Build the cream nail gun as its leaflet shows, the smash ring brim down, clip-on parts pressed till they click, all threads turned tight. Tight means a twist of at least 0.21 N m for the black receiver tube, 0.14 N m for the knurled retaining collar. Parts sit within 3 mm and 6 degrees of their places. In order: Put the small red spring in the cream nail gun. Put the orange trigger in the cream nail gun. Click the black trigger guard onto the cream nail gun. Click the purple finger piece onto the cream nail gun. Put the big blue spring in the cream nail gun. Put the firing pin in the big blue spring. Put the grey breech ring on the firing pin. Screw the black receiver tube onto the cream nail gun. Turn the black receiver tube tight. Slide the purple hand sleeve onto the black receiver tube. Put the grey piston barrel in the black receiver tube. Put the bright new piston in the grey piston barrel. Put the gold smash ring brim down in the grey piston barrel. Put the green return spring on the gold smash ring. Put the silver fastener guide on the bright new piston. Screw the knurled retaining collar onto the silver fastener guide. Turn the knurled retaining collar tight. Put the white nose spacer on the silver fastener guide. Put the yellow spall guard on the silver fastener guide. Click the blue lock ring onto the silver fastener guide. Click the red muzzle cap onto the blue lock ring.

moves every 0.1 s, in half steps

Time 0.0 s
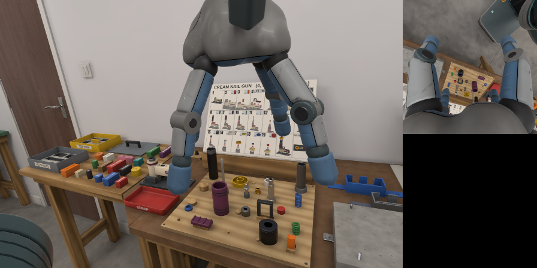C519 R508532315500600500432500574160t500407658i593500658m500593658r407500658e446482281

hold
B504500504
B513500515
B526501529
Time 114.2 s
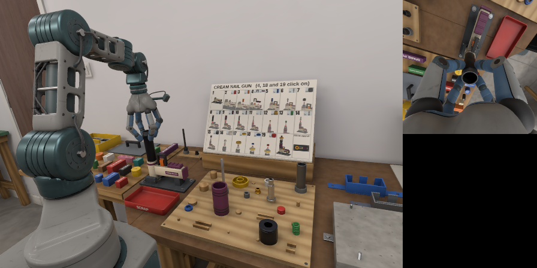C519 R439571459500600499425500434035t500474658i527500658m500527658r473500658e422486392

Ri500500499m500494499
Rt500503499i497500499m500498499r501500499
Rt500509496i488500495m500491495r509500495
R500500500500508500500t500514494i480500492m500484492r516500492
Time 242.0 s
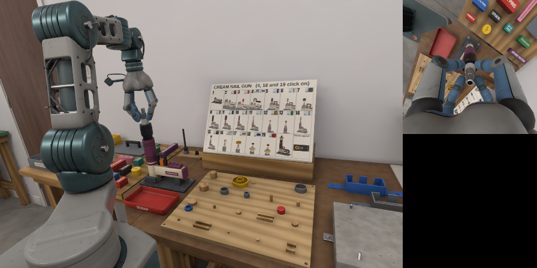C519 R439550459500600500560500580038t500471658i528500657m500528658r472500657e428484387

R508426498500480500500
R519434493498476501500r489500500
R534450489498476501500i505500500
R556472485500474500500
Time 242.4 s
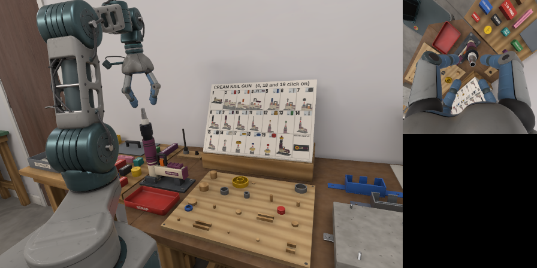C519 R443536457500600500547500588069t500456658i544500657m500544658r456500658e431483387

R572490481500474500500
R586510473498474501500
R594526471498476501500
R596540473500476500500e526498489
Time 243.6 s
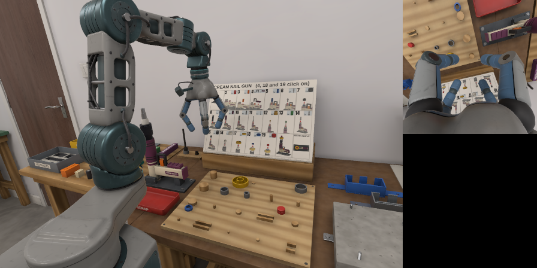C519 R497564442499600500492500600070t500455658i544500657m500544658r456500658e455484386

R579570477499476498500
R575574478501476498500
R569578480501474498500
R561582482499474498500
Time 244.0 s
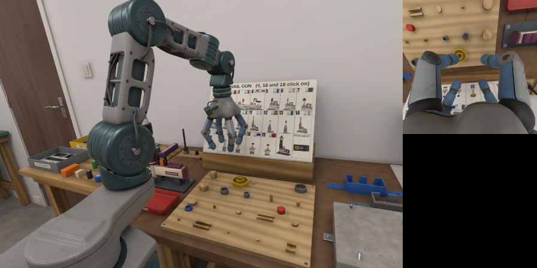C519 R513580437500600500473500596070t500455658i544500657m500544658r456500658e467487389

R550586485500476500500
R533580491502480499500
R517570495501484498500
R506552500501490498500
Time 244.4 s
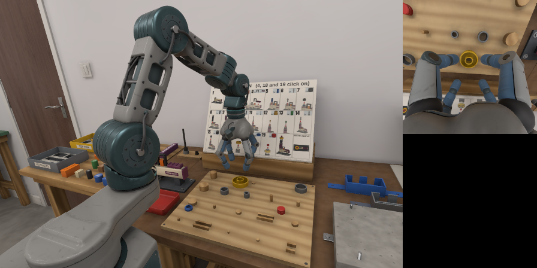C519 R521597435499600500459500591070t500455658i544500657m500544658r456500658e477491393

R501536502
R500516500
hold
R500500500
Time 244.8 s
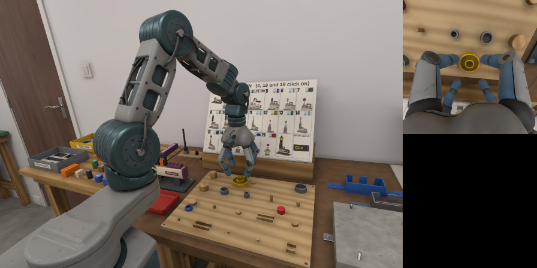C519 R521601435500600500457500590070t500455658i544500657m500544658r456500658e479493395

hold
hold
R499516498
R499534496
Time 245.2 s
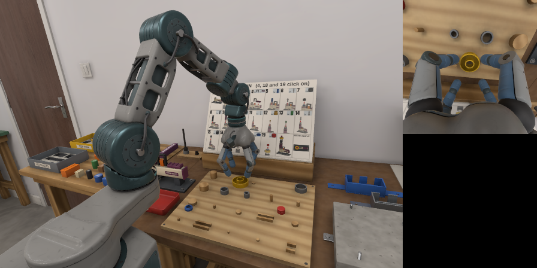C519 R521603435500600500457500590070t500455658i544500657m500544658r456500658e480493395

R499544496
R499540498t500505500i495500500m500494500r505500500
R499532498
R500524500t500505500i495500500r505500500
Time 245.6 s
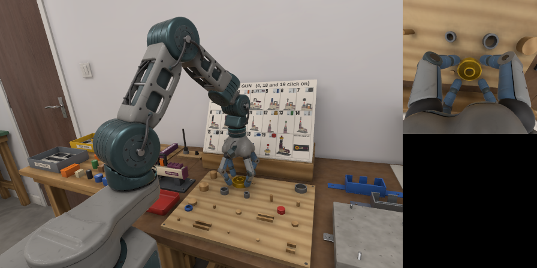C519 R521611434500600500457500590062t500459658i541500657m500540658r459500658e483496398

R500514500t500505500i495500500m500494500r505500500
Rt500505500i495500500m500494500r505500500
Rt500505500i495500500m500494500r505500500
Rt500500499i499500500m500500499r501500500
Rt500504499i496500499m500494498r505500499
Rt500507498i491500497m500489496r510500497
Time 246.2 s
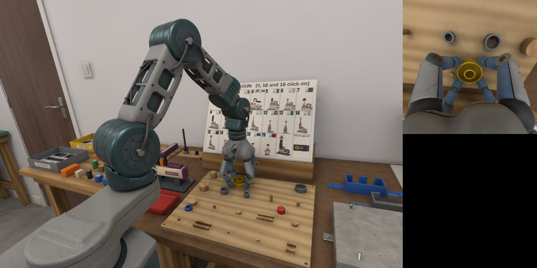C519 R521613434500600500457500590054t500463657i537500658m500537658r463500658e483497398

Rt500509497i487500495m500485495r514500495
R498486501i488500496
R496464501
R488438503r512500496
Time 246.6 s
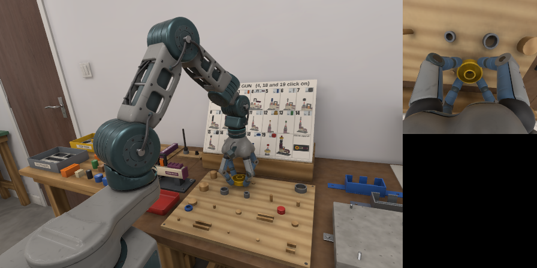C519 R521609434500600500457500590052t500464657i535500657m500535657r464500657e482495397

R473416507
R458406513e436466476
R446404516
R441408520
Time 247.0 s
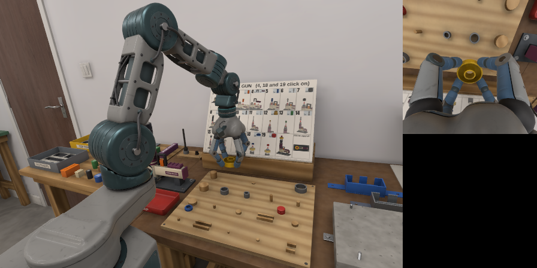C519 R513591437501600501457500590052t500464657i535500657m500535657r464500657e469488391

R437412519
R431416520
R428418523
R426418524
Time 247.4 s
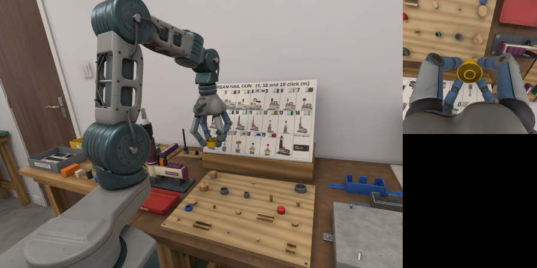C519 R499573441501600501457500590052t500464657i535500657m500535657r464500657e457484386

R426420524
R424422524
R422424525
R422424525
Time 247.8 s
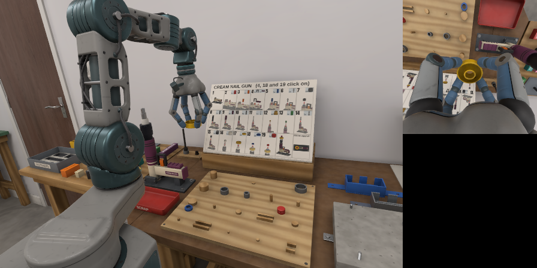C519 R483556446501600501457500590052t500464657i535500657m500535657r464500657e447482382

R422426525
R420428525
R420428525
R418430526
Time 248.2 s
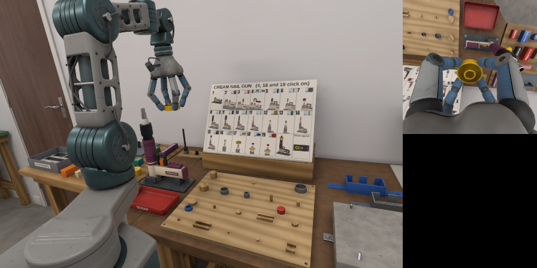C519 R466540451500600501457500590052t500464657i535500657m500535657r464500657e441482383

R414436527
R414448527
R416464528
R428480525
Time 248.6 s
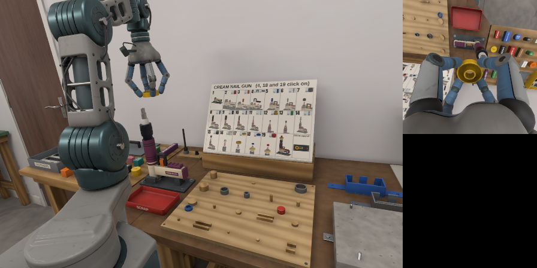C519 R448529456501600500457500590052t500464657i535500657m500535657r464500657e436483387

R445496519
R464508512
R481518505
R494518502
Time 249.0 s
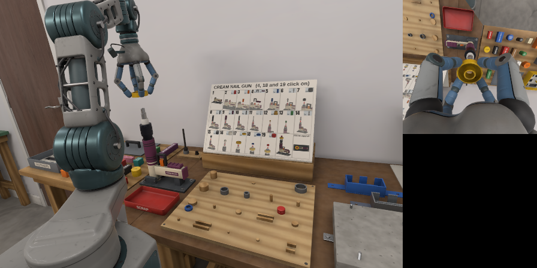C519 R439530459500600500457500590052t500464657i535500657m500535657r464500657e433484389

hold
hold
hold
hold
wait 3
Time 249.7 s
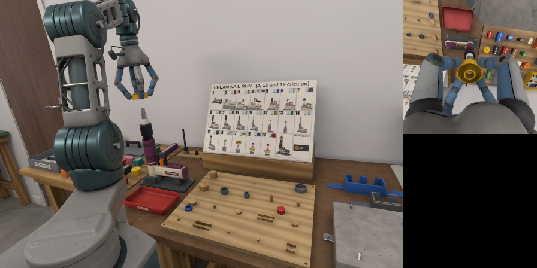C519 R439531459500600500457500590052t500464657i535500657m500535657r464500657e433484389

R502516501
R502530501
R502536501
R501532502
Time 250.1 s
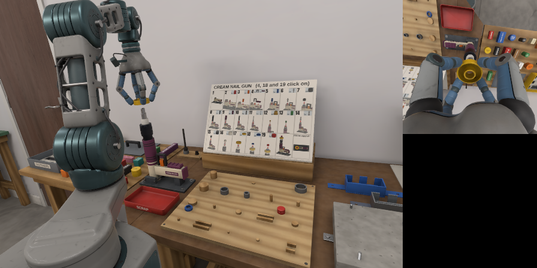C519 R440537459500600500457500590052t500464657i535500657m500535657r464500657e433483388

R500526500
R500522500
R500524500e489500499
R499530498
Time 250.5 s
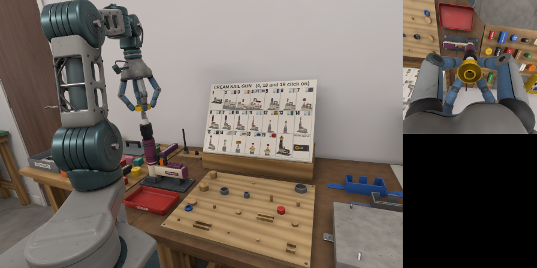C519 R440543459500600500457500590052t500464657i535500657m500535657r464500657e432483388

R498532499
R499530498
R499526498
R499520498
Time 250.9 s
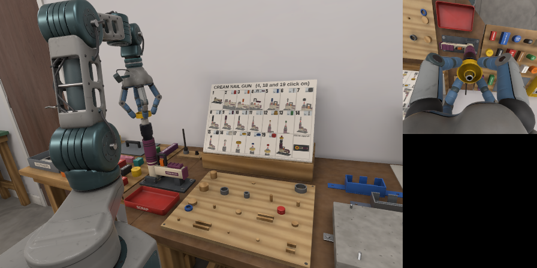C519 R439549459500600500457500590052t500464657i535500657m500535657r464500657e431483387

R500512500
hold
hold
hold
Rt500504500i495500499m500490498r505500498
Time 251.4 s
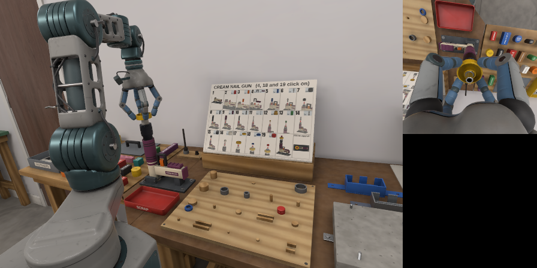C519 R439550459500600500457500590052t500464657i535500657m500535657r464500657e431483387

Rt500491504i512500504m500507504r486500505
Rt500469506i548500503m500527505r452500503
Rt500456503i577500488m500546503r424500488
Rt500459498i569500482m500550497r433500481
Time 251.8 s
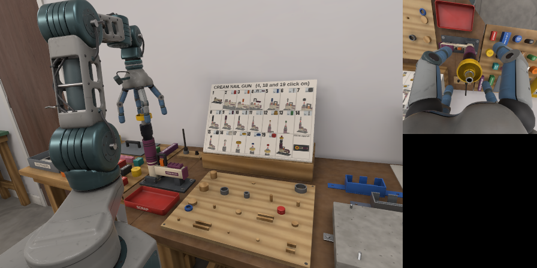C519 R439550459500600500457500590121t500427663i591500658m500567663r408500658e431483387

Rt500474495i545500478r456500478
Rt500485495m500518495
Ri509500492r490500492
Ri505500496r495500496
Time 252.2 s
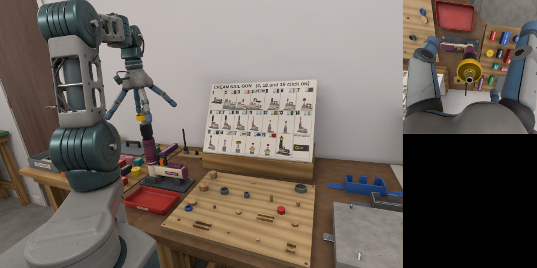C519 R439550459500600500457500590160t500407657i622500640m500593658r378500640e431483387

R502490499t500511500m500489500r497500497
R502474499500498500500t500512500m500489500
R506466490500494500500t500511500m500490500
R514470476500492500500t500511500m500491499
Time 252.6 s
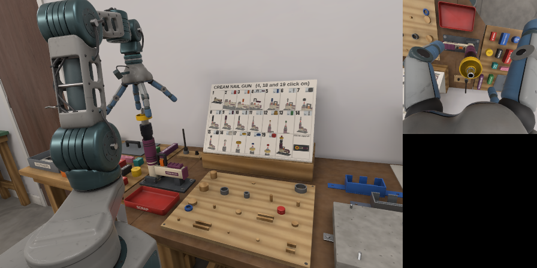C519 R440545458500600500455500589142t500420658i624500638m500581658r376500638e431483386

R531480455498490501500t500511500m500490499
R548492432498490501500t500511500m500490500
R559510416500490500500t500511500m500489500
R560532412500490500500t500511500m500488500
